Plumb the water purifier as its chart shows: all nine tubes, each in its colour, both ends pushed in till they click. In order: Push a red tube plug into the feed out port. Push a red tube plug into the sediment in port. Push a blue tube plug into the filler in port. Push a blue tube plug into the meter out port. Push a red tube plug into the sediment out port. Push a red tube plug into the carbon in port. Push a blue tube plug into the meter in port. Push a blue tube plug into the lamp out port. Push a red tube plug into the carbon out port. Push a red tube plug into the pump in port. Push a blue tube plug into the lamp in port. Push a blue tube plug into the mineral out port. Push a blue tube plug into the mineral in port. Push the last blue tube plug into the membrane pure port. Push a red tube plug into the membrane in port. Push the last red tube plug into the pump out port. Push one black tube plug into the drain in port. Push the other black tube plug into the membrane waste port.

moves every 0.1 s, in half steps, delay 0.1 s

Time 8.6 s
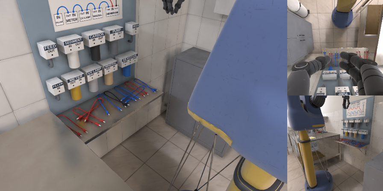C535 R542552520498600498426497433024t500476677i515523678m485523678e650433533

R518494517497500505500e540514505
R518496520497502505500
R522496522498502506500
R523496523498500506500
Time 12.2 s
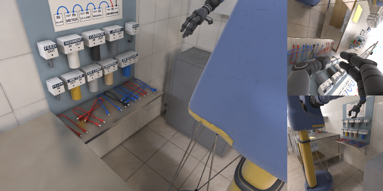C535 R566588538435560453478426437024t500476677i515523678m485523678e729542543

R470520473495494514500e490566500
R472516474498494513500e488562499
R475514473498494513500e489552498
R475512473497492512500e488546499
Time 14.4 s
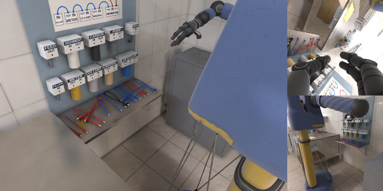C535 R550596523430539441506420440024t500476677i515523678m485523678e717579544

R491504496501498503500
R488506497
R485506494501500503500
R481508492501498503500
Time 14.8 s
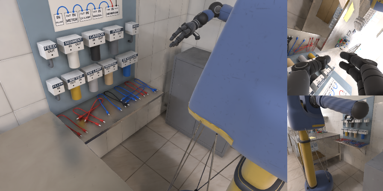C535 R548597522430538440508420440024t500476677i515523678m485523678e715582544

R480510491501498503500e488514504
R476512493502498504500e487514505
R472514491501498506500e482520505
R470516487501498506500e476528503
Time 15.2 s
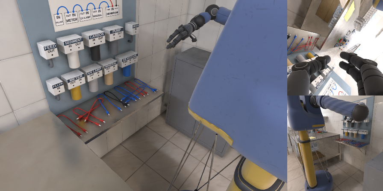C535 R543601521430536439512421440024t500476677i515523678m485523678e709588546

R467516485502498504500e472528505
R462518481502496504500e466530508
R457516481502494504500e462530510
R454518479501494506500e457530510
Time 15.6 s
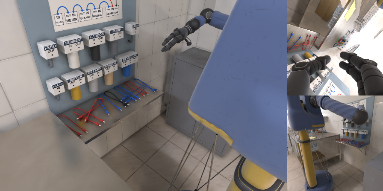C535 R535605518430534437517422440024t500476677i515523678m485523678e701595548

R452520475504494505500e454530510
R450520471506494506500e449532511
R446518466506492506500e442530514
R444518462504490505500e437528515
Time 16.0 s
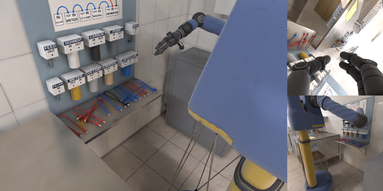C535 R526609514432532434522424439024t500476677i515523678m485523678e692601550

R439520459507490504500e431526516
R436520455507490504500e428524517
R435518449508488506500e424520516
R436518445510486507500e418516517
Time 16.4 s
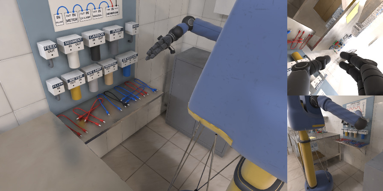C535 R512614504437532429532428439024t500476677i515523678m485523678e673608554

R435518442511486505500e416512518
R434518436512486503500e410510519
R435516435514484505500e407504517
R436518430514482505500e402498516
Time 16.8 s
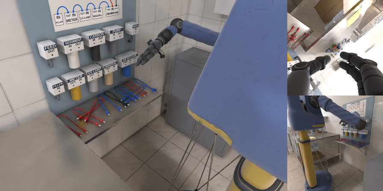C535 R498619491444536425541434437024t500476677i515523678m485523678e653611558

R440518428517482504500e402492516
R441520426517482504500e401488515
R444518426518480505500e399482514
R448520426519480503500e397476513
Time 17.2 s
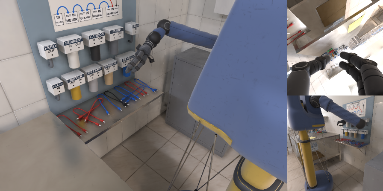C535 R487623478452541423551441437024t500476677i515523678m485523678e636610560

R451522426521480505500e397472510
R454522428523478506500e396466507
R458522430524478504500e397460506
R464524432525478502500e400458502
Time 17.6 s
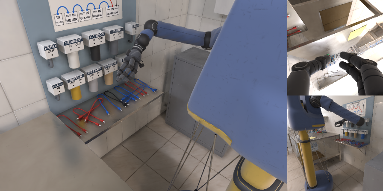C535 R477628464463551422563453439024t500476677i515523678m485523678e614605561

R468528437527478503500e401452501
R470528441527478503500e405448498
R474528446527478503500e407446495
R476530453528478505500e409444492
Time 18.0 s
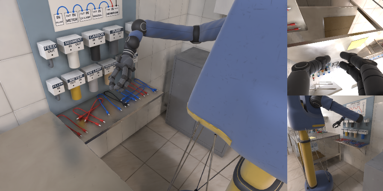C535 R470636450475565428576467443024t500476677i515523678m485523678e587593560

R479532459528478505500e413440490
R482532466528478505500e415438486
R486532471528480502500e419436484
R487532477529480503500e421438481
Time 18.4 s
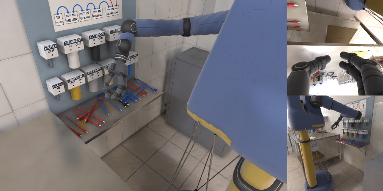C535 R467643443483577439585480451024t500476677i515523678m485523678e569580557

R487530484529480503500e427436480
R487528491527480503500e432436479
R488526497527480503500e436438476
R490526500528482502500e442442475
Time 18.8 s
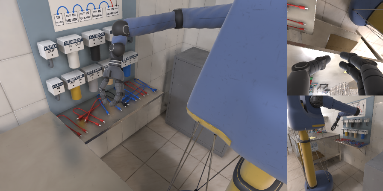C535 R464649442488586450591489460024t500476677i515523678m485523678e558570554

R489524505528484502500e442446471
R492522509525484502500e450448474
R491520513525484502500e455450474
R490516515523486501500e457452474
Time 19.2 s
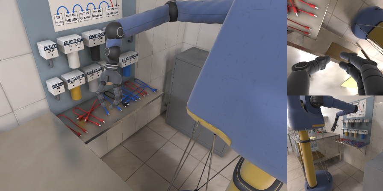C535 R462655444492594466596498471024t500476677i515523678m485523678e547559548

R492512516521488502500e460454473
R492512516521488502500e467454478
R492508516519490501500e468460476
R494508515517490500500e471470475
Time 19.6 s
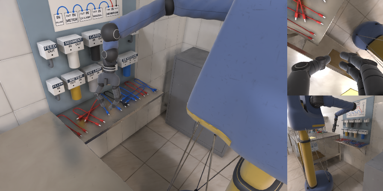C535 R460659449493598479598502480024t500476677i515523678m485523678e539549543

R492504516516490501500e476472479
R495506514513492502500e479478481
R494502513512494501500e483478486
R496500509509496501500e483480489
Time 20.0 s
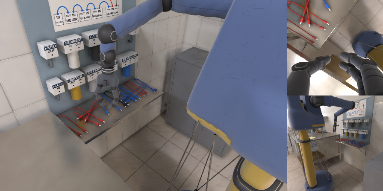C535 R459660453494599488599505486024t500476677i515523678m485523678e534543539

R498502506507496500500
R496496507506498502500
hold
hold
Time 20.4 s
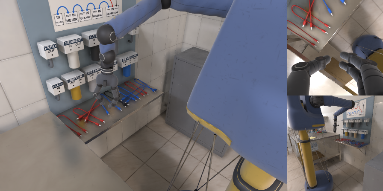C535 R458661455493600493599506489024t500476677i515523678m485523678e531540537

hold
R489506505501498498500
R477516516
R457532531504500498500
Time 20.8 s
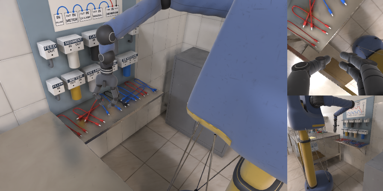C535 R457662456494600493599505490024t500476677i515523678m485523678e531540537

R440546546507500497500
R424562559507500497500
R415572568505500496500
R411578571505500496500
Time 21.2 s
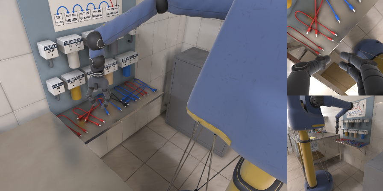C535 R441675469498600496599502490024t500476677i515523678m485523678e525547529

R413576569507498497500e453542434
R420572562e457542435
R431558552504500501500
R453542538504500501500
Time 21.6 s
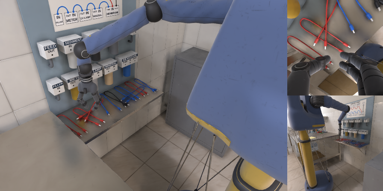C535 R426689481501600499600499491024t500476677i515523678m485523678e518553519

R473528523
R489512509
R498504503
R501498498
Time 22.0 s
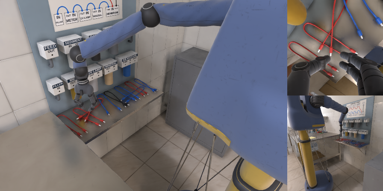C535 R421694486501600500600499491024t500476677i515523678m485523678e514558512

hold
hold
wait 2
R503498499
hold
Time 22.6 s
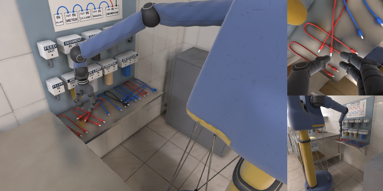C535 R421694486500600500600500491024t500476677i515523678m485523678e514558512

hold
hold
R500502500
R499510502497500498500
R496522502492500497500
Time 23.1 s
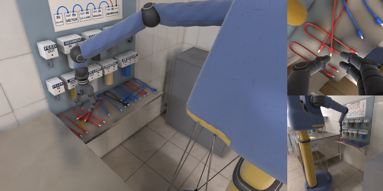C535 R421695486500600500600500491024t500476677i515523678m485523678e514558512

R491532503489500498500t500501500
R489540505488502497500i500499500m500499500
R489546505488502497500
R488544507488500497500
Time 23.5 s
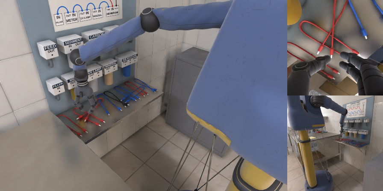C535 R419703487504600492599496491023t500477677i515522678m485522678e512567505

R489538505489500498500
R493526503492500497500
R497514501496500499500
hold
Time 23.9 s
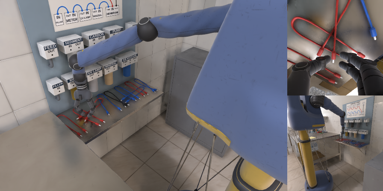C535 R417710488506599485599493491022t500477677i515522678m485522678e510573498

R503500499
hold
hold
hold
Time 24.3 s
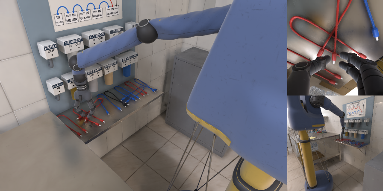C535 R417711489506599484599493491022t500477677i515522678m485522678e510575497

hold
hold
R504496498
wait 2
R504498498
hold
R504502498
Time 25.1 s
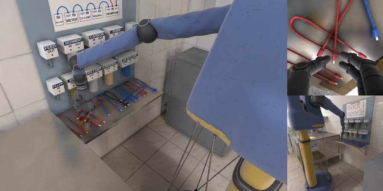C535 R417711488506599484599493491022t500477677i515522678m485522678e510574497

R504508498
R502520497
R501528498500502500500
R501528498t500502499i500499500m500499500
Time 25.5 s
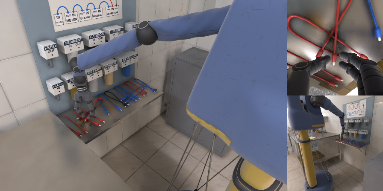C535 R416715488506599484599493491022t500477677i515522678m485522678e509578493

R506520499t500505498i500497499m500497499
R504508498t500502500i500499500m500499500
R506504499t500503500i500498500m500498500
Rt500504499i500496499m500496499
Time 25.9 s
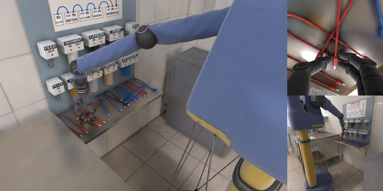C535 R416717488505599484599493490017t500481675i515520677m485520678e509580490

hold
Rt500501500i500498500m500498500
Rt500497502i500502501m500502501
Rt500496502m500503501
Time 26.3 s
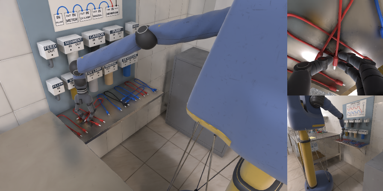C535 R416718488505599484599493490012t500483675i515518677m485518677e509580490

Rm500502500
Rt500500501i500499501m500498500
R506500499t500504499i500496499m500494498
Rt500509497i500492498m500491497
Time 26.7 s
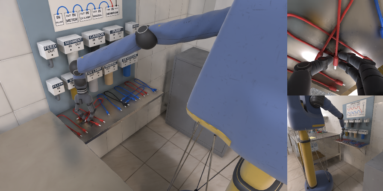C535 R416717488505599484599493490012t500484675i515517677m485518678e509580490

Rt500510496i500492497m500491497
Ri500492498
Rm500492498
Rt500509497
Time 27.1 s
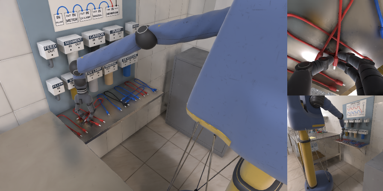C535 R416718488506599484599493490008t500485675i515515677m485516677e509580490

R506500499
hold
R507498500t500511495i500491497m500490496
R508492498502498501500t500512495
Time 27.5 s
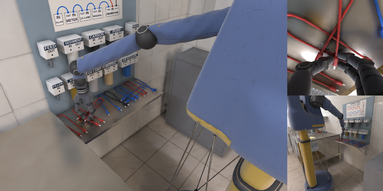C535 R416717488506599484599493490008t500485675i515515677m485516677e509580490

R511480498504498505500t500510496i500492497m500491497
R513464495506498509500t500508497i500494498m500493498
R520450499508502510500
R526442498503506509500t500507497
